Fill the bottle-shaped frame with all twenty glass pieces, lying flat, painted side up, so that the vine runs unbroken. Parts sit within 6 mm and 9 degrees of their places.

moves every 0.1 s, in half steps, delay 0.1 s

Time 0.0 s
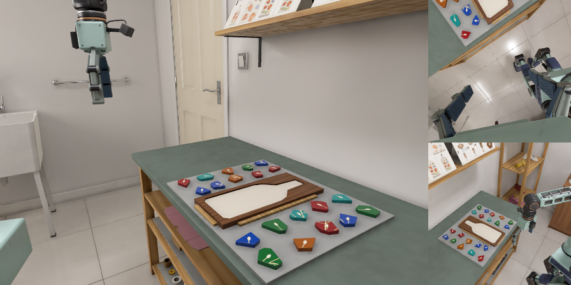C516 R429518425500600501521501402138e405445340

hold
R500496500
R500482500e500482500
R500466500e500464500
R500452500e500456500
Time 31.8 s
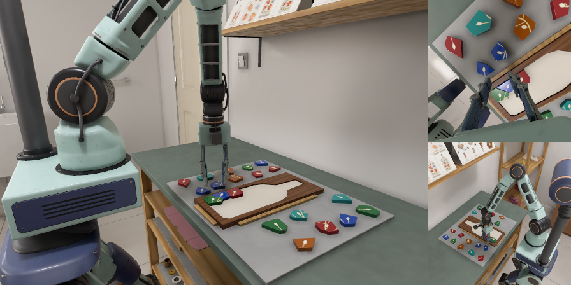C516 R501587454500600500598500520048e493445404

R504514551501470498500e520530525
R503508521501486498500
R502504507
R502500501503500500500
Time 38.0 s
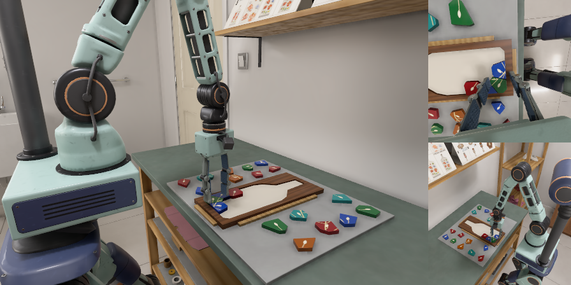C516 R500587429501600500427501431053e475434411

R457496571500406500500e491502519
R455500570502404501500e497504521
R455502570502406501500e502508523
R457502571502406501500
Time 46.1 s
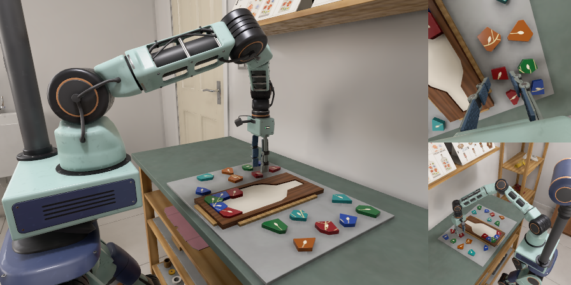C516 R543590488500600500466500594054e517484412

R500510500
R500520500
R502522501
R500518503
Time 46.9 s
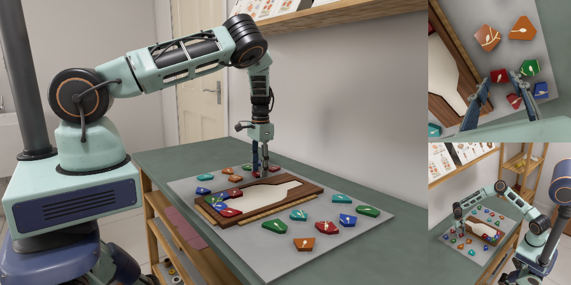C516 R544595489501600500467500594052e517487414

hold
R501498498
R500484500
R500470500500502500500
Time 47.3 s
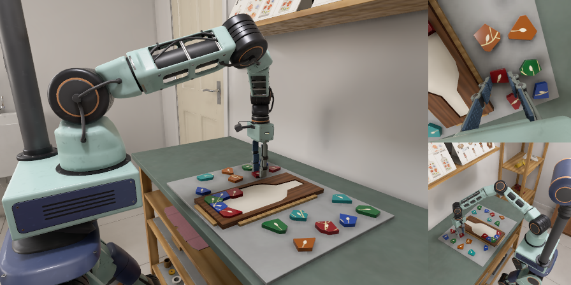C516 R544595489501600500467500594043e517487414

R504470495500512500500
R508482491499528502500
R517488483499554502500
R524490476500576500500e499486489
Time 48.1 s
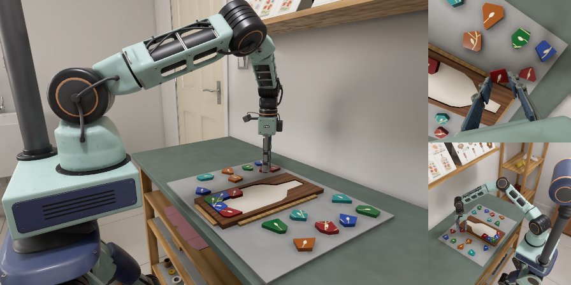C516 R550587482500600500537500593043e516479411

R528496471500590500500
R525496471497588500500
R526496473498588499500e495490496
R526498473500588500500
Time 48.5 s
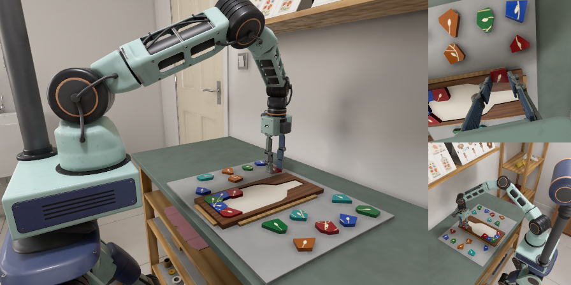C516 R556586476500600500587500549043e514476410

R528500471500588500500
R528500471500588500500
R526500473500590500500
R526500473498588499500
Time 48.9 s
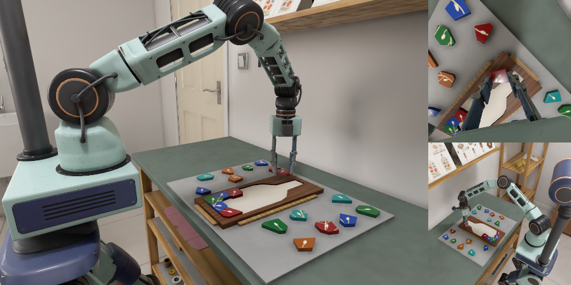C516 R562586470500600500599500484043e514474410

R526504473498588499500
R525506474501584498500
R521508479501564498500
R512508486500540500500e503504500
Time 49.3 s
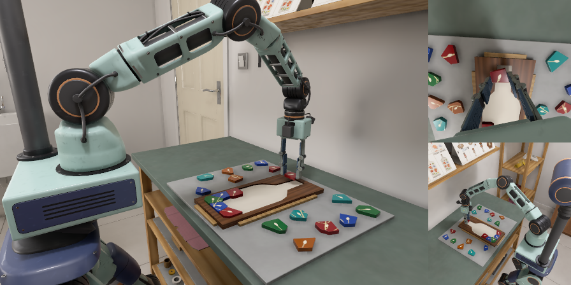C516 R567587464501600500568500427043e513472411

R504506495498520499500e504506498
hold
R500498500500500500500
R500498500
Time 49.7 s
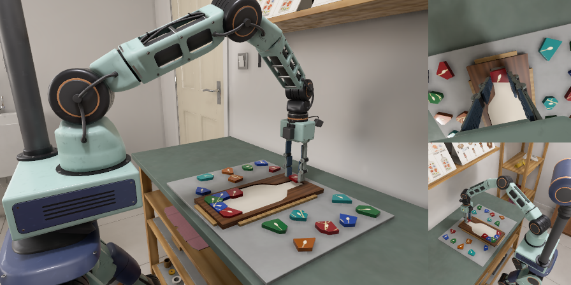C516 R569588462501600500553499415043e513473411

R500500500
R500506500500502500500
R500512500
R502516501
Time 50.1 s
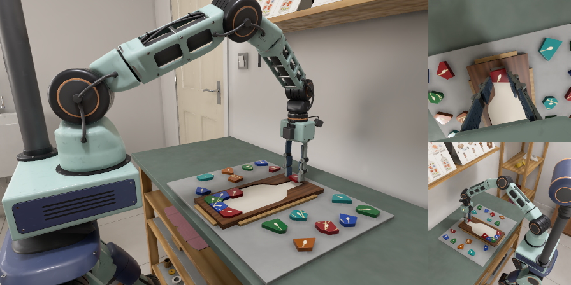C516 R569588462501600500552500415043e513473411

R502518501498500499500
R502512501
R502506501500500500510
R501500498500500500507
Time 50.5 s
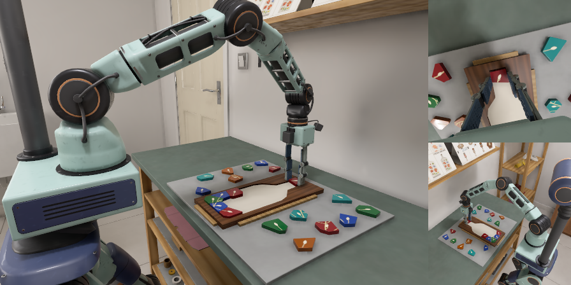C516 R569592462501600500552499415043e514475412

hold
R500500500
R500498500
R500486500
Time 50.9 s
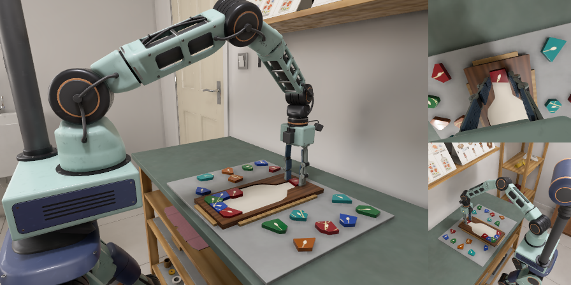C516 R570592462501600500552499415050e514476412

R499472502500498500508
R488474508500488500500
R474484517500474500500
R453490533500452500500
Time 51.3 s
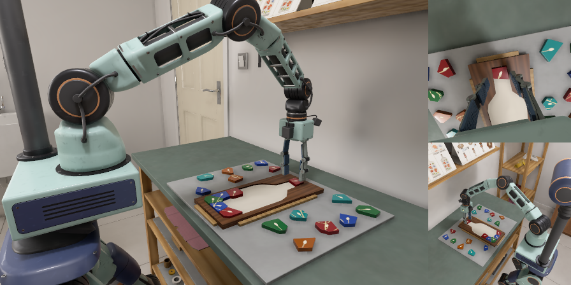C516 R568587463502600500558499418058e513473411

R431492546502430501500
R422494554502420501500
R422496554499418502500
R420500552499418502500
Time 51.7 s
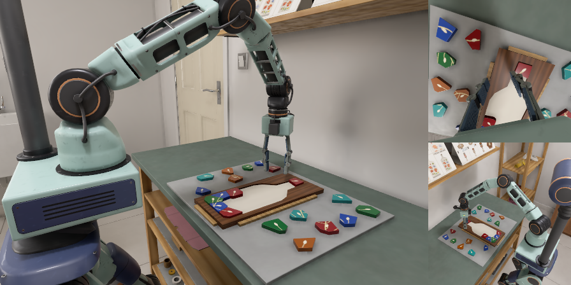C516 R553586473501600501591499458058e510468413

R420500553500418500500
R422500554500418500500e497502516
R422502554499418502500
R422506554499418502500
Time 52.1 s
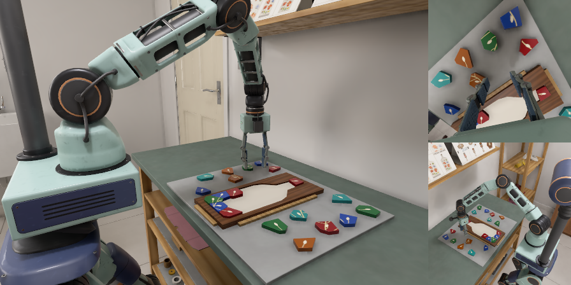C516 R536586485501600500598499519058e508467416

R420508553500420503500
R422510554502420501500
R427510551500422500500
R442512537500440500500
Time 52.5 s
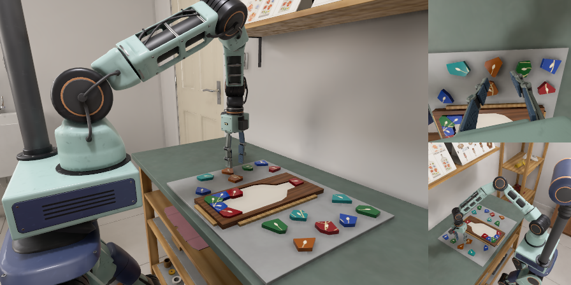C516 R519588497501600500569499572058e507470423

R465512522500464500500
R485508511502484501500
hold
hold
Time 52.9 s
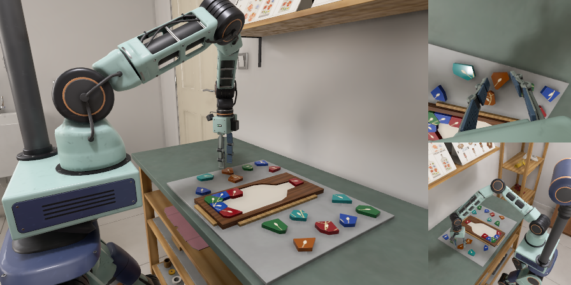C516 R512590501500600500550499587058e506472427

hold
hold
R500510500
R500522500
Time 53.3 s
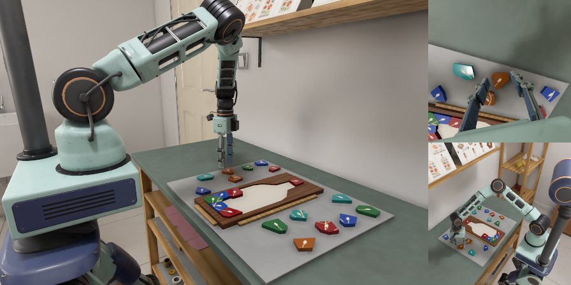C516 R512590501500600501550499587058e506472427

R500524500e507518504
R500518500
R501510498
R500506500500500500484
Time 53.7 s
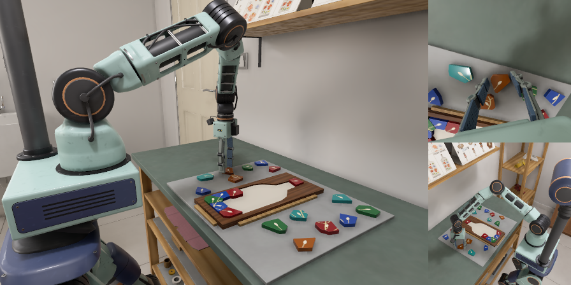C516 R512594501500600500550500587058e507475428

hold
hold
hold
R500496500
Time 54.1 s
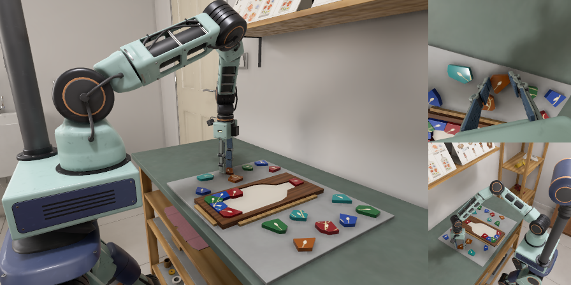C516 R512595501500600500550500587048e507476428

R500482500
R501470498500502500500
R502472486500512500500
R503482466500528500500
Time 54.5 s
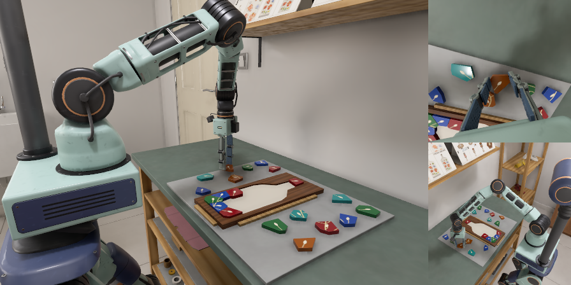C516 R512591501500600501551499586048e507474427

R508486433500552500500
R510486406499574502500
R512488391499584502500
R512492391499586502500e480444443
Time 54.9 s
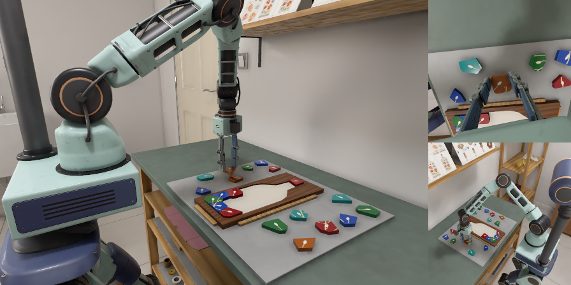C516 R514588485501600501583499556048e504463419

R512494391499586502500e476450448
R511496393499586502500e473452455
R511496393499586502500e472456459
R512498391497586500500e470460461
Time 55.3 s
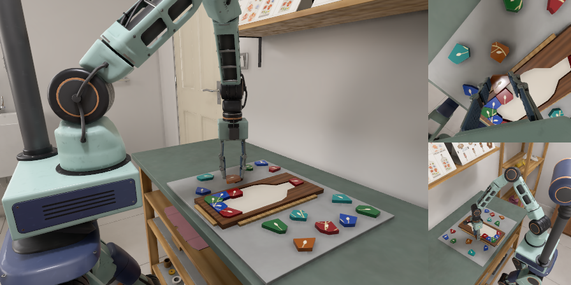C516 R517586461501600501600500494048e499451407

R512500391497586500500
R511500393499584502500
R512502394499586502500
R512506397497582500500
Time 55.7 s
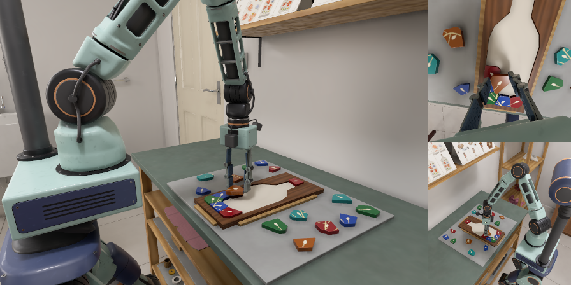C516 R519586437501600501576500434048e492443399

R509508423497562500500
R504508453498538499500
R501506477498518499500
hold
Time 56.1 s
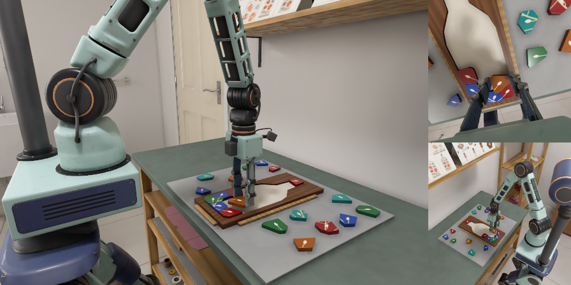C516 R521588423501600500543500410048e490441395

R502500501
hold
hold
R500506500
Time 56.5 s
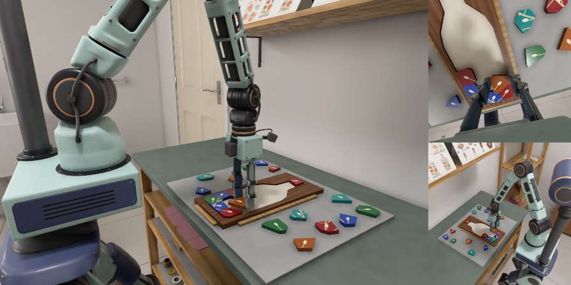C516 R521588423501600500542499409048e490441395

R500512500
R500516500
R498516499
R498512499
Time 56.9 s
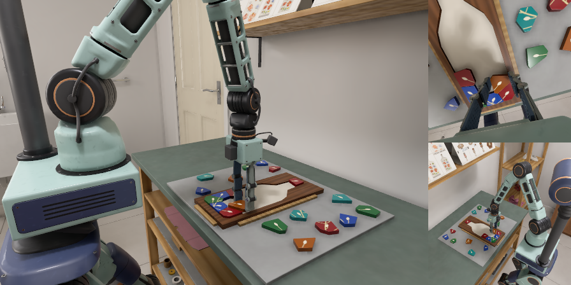C516 R521591423501600500543499410048e492442396

R498506499500500500510
R500502500500500500506
R500500500
hold
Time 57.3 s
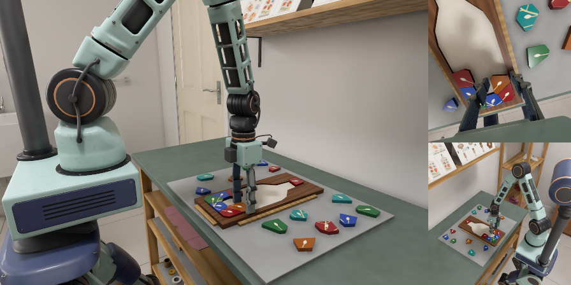C516 R521592423501600500543499410055e493443397

R500496500
R500484500
R503472500500500500497
R514474502500504500500
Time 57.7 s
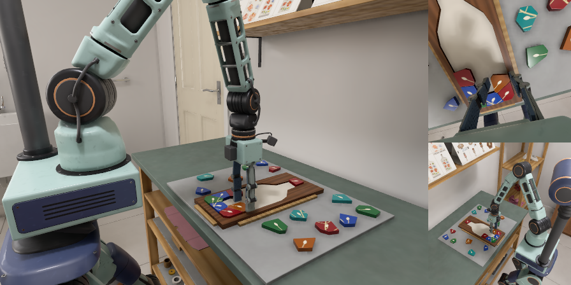C516 R521590423501600500543499410053e492442396

R534484506500508500500
R569492512500514500500
R596492517500520500500
R609494518500524500500e545540494
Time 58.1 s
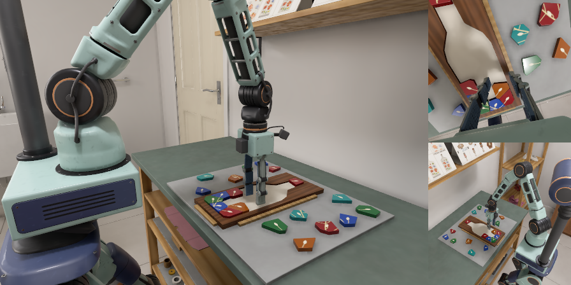C516 R532586424501600500535499406051e492442394

R611498519500524500500
R609500518500524500500
R609500521501524498500
R611502519500524497500
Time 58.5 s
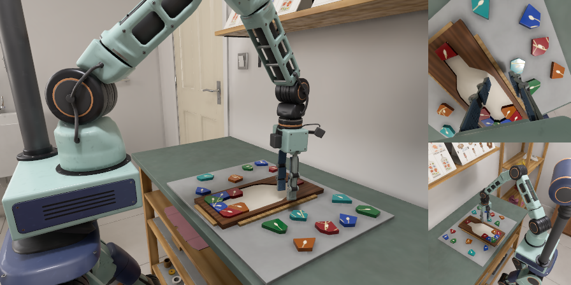C516 R556586428500600500517500402051e502452394

R611504519500524497500
R611504519501524498500
R612506518500524497500
R606508518501524496500
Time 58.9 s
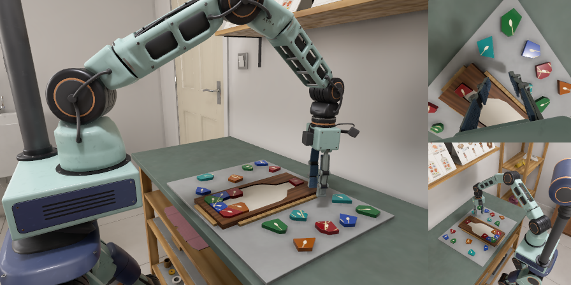C516 R579586432499600500499500400051e512467399

R603510518501522496500
R582512513500518497500
R555514510500512497500
R529508506
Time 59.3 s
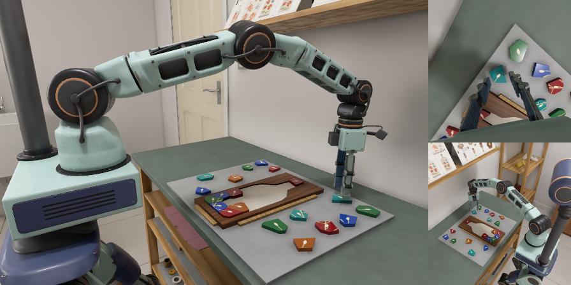C516 R598589435499600500484500401051e520488405

R511502502
hold
hold
hold
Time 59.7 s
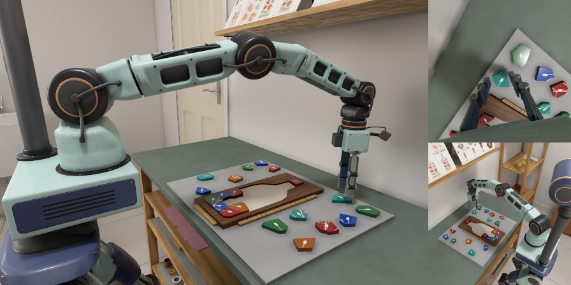C516 R600589436501600500483500401051e521494407

hold
hold
R501500498
hold
hold
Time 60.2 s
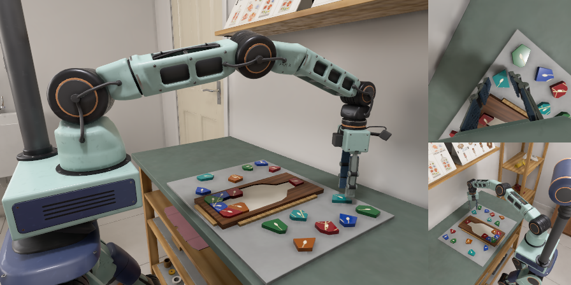C516 R601589436501600500483500401051e521494407

hold
R499510502
R499520502
R499524502
R500518500
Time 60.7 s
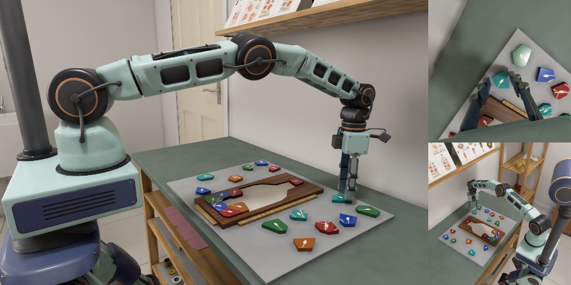C516 R601591436501600500483500401051e521495407

R500510500
R500506500
hold
hold
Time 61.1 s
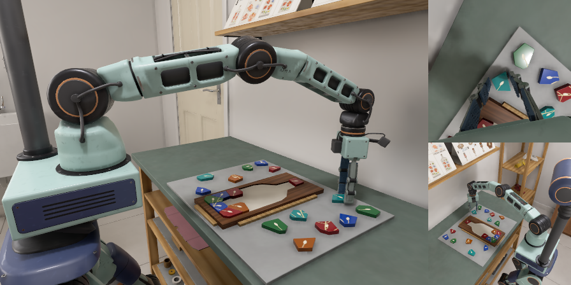C516 R601594436501600500483500401051e522496407

R500500500500500500484
hold
hold
hold
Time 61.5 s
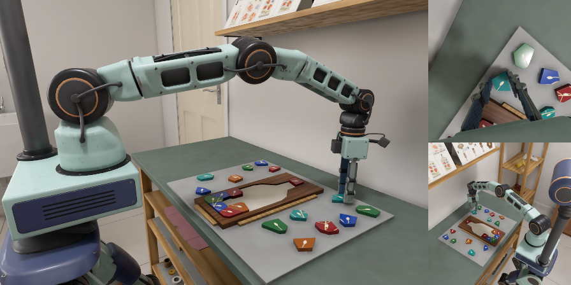C516 R601594436501600500483500401042e522497407

R500498500
R500484500
R498468499
R486468498500496500500
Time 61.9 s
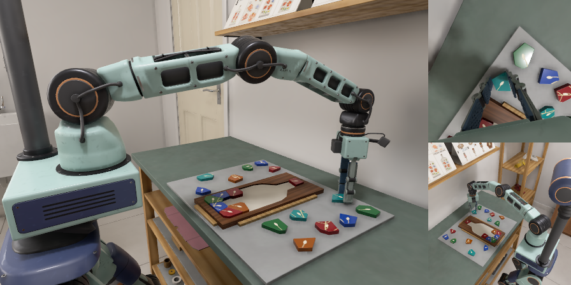C516 R601593436501600500483500401041e521496407

R466480497502490501500e490442478
R437486493502482501500e481416467
R410486488500474500500e468396467
R391486488499470502500e458396469
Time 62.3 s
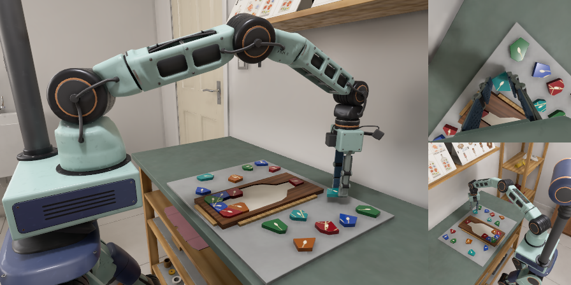C516 R593588435501600501491501400041e519482403

R387490487500470503500
R386496485499468504500
R386498485499468504500
R384498487499468502500
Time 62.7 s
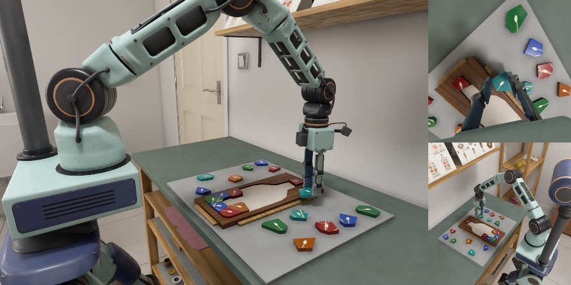C516 R570586432502600501513500401041e509462397

R386500485499470502500
R386502485499470504500
R389506488499470504500
R413510491500476503500
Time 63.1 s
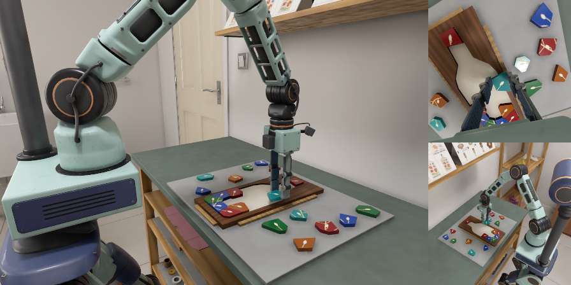C516 R545586429502600500536500407041e499449395

R443510493499484502500
R474508496499492502500
hold
hold
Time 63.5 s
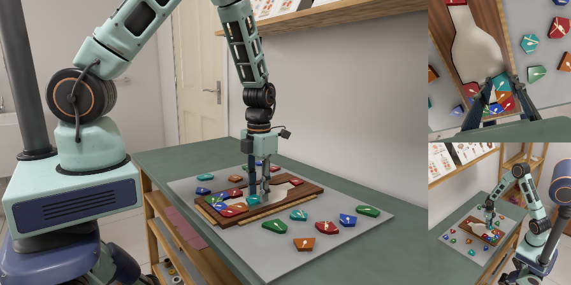C516 R532588428501600500548499412041e495445396

R500500500
hold
R500504500
R503510500
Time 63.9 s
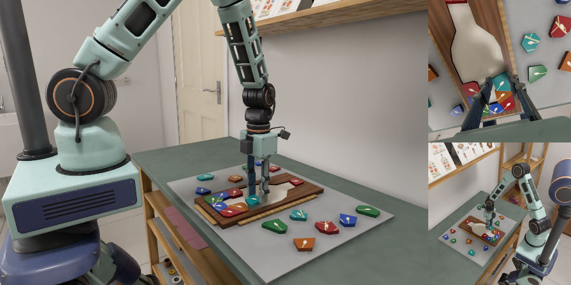C516 R531588428501600500548500412041e495445396

R501514498
R500516497
R498514499
R498508499500500500510
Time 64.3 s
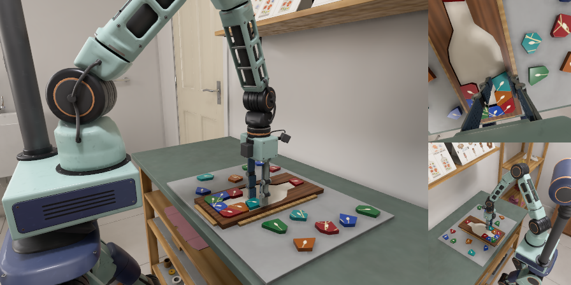C516 R532591427501600500548500412041e497447397

R500502500500500500507
hold
hold
R500498500
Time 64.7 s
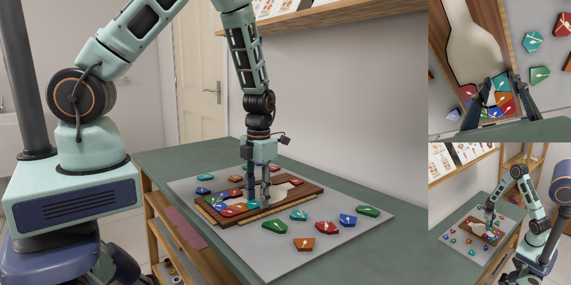C516 R532592427501600500548500412048e497447397

R500486500e494494489
R500474500500500500511e486486485
R496474510500498500500e485486495
R494480529500496500500e489490509
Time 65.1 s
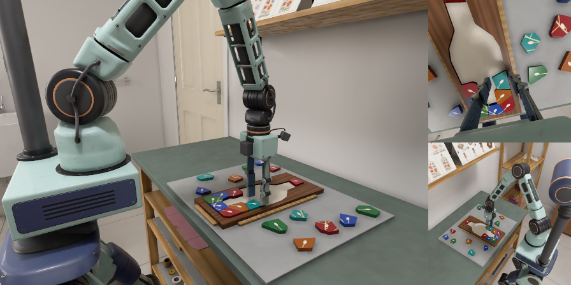C516 R531588428501600500548500412051e496446395

R489488559500494500500e495498527
R482492588500492500500e498506546
R478496602500490500500e500512555
R475498605500490500500e500516558
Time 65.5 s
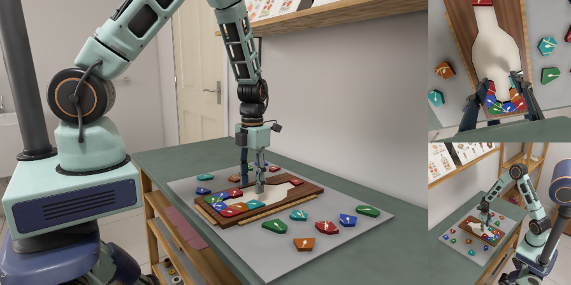C516 R528586442501600500553500415059e494445401

R476502607500490500500e501520559
R476504607500490500500e504524559
R478508605500492500500
R476512604502492501500
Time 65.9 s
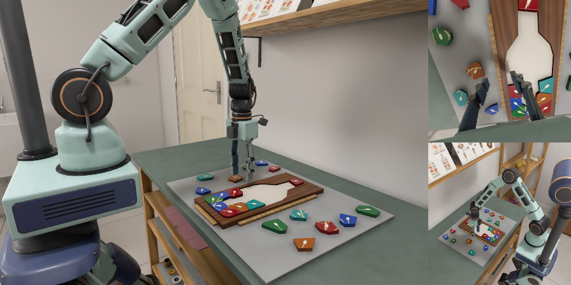C516 R523586466501600500559499419059e495449414

R480514581503492500500
R490514552501494498500
R496510526
hold
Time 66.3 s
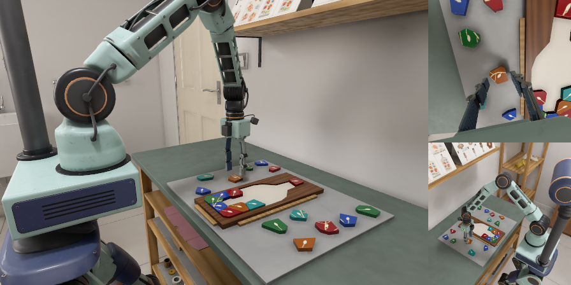C516 R520589481501600500563499422059e495456425

hold
hold
hold
R500510500
